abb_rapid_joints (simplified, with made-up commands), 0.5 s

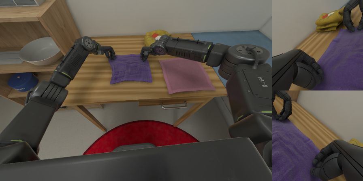R joints 83 34 -100 78 67 -34 45, 655 -106 798, 4 22 -98, 96 27 10, 6, tips 12 30 104, 17 49 105, 3 48 105, -11 49 102, -24 50 92. L joints 59 18 -44 54 70 -57 -14, 685 90 793, -4 -27 -96, -83 54 -12, 0, tips 13 -36 102, 18 -46 104, 4 -47 104, -10 -47 100, -23 -46 92. Torso joints 604. Base. Head -6 57. Camera 122 -8 1264, 54 -5 -84, -10 -100 0
T_ROB_R: MoveAbsJ [83.3,34.4,-99.5,78.4,67.4,-34.5,44.5], v10, fine, tool0;
T_ROB_R: g_MoveTo 6.4;
T_ROB_R: Set_thumb [12.3,29.6,104.3];
T_ROB_R: Set_index [17.3,48.7,105.4];
T_ROB_R: Set_middle [3.3,48.4,105.2];
T_ROB_R: Set_ring [-10.6,49.1,101.9];
T_ROB_R: Set_little [-23.6,50.4,91.7];
T_ROB_L: MoveAbsJ [59.2,18.0,-44.2,54.1,69.8,-57.0,-14.0], v10, fine, tool0;
T_ROB_L: g_MoveTo 0.0;
T_ROB_L: Set_thumb [13.3,-36.2,102.1];
T_ROB_L: Set_index [17.9,-45.8,104.1];
T_ROB_L: Set_middle [3.6,-46.9,103.7];
T_ROB_L: Set_ring [-9.6,-47.0,100.4];
T_ROB_L: Set_little [-23.4,-45.6,91.8];
Set_torso [603.7];
Set_base [0.0,0.0,0.0];
Set_head [-5.7,57.3];

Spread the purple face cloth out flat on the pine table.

T_ROB_R: MoveAbsJ [83.3,34.1,-99.5,78.0,67.7,-34.5,44.2], v10, fine, tool0;
T_ROB_R: g_MoveTo 6.7;
T_ROB_R: Set_thumb [12.3,30.1,104.7];
T_ROB_R: Set_index [17.6,48.2,105.9];
T_ROB_R: Set_middle [3.3,48.7,105.6];
T_ROB_R: Set_ring [-10.6,49.0,101.9];
T_ROB_R: Set_little [-23.6,50.1,91.7];
T_ROB_L: MoveAbsJ [58.9,18.8,-43.5,52.9,70.9,-57.5,-16.0], v30, fine, tool0;
T_ROB_L: g_MoveTo 3.5;
T_ROB_L: Set_thumb [12.4,-31.2,103.3];
T_ROB_L: Set_index [17.9,-46.4,104.8];
T_ROB_L: Set_middle [3.5,-47.4,104.4];
T_ROB_L: Set_ring [-10.4,-50.8,101.9];
T_ROB_L: Set_little [-23.2,-45.4,91.8];
Set_base [-0.2,0.0,0.0];
Set_head [-5.7,57.2];
